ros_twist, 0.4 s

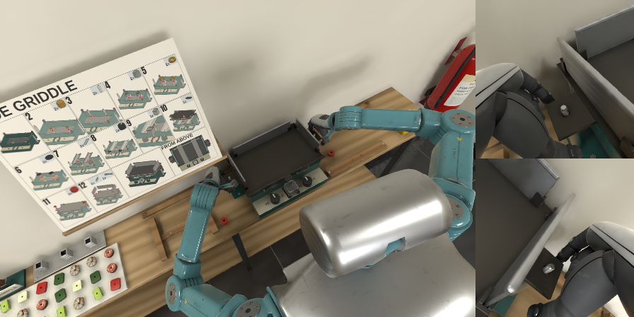R 544 -272 72, 0 0 -100, 100 0 0, 39, tips 15 10 124, 15 83 125, 6 43 74. L 544 125 72, 0 -42 -91, -100 0 0, 38, tips 15 -10 124, 15 -83 126, 6 -44 74. Base. Camera 71 209 912, 54 -16 -83, -45 -88 -12

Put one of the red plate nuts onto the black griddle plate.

right_twist: {linear: {x: -0.041, y: -0.086, z: -0.032}, angular: {x: 0.34, y: 0.01, z: 0.00}}
right_gripper: {position: 0.039}
right_thumb: {thumb_x: 0.000, thumb_y: 0.000, thumb_z: 0.000}
right_index: {index_x: 0.000, index_y: 0.000, index_z: 0.000}
right_middle: {middle_x: 0.000, middle_y: 0.000, middle_z: 0.000}
left_twist: {linear: {x: -0.056, y: 0.104, z: -0.024}, angular: {x: 0.00, y: 0.00, z: 0.00}}
left_gripper: {position: 0.038}
left_thumb: {thumb_x: 0.000, thumb_y: 0.000, thumb_z: 0.000}
left_index: {index_x: 0.000, index_y: 0.000, index_z: 0.000}
left_middle: {middle_x: 0.000, middle_y: 0.000, middle_z: 0.000}
cmd_vel: {linear: {x: 0.000, y: 0.000}, angular: {z: 0.000}}
